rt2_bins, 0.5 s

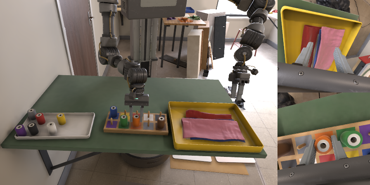R 538 -249 65, 35 -13 -93, -31 -95 1, 35. L 598 252 138, 39 -20 -90, 84 -31 44, 50. Base. Camera 1175 -445 664, -79 26 -55, 30 95 1

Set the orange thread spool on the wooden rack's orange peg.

0 127 128 124 128 128 128 145 128 128 128 128 128 128 139 128 128 128
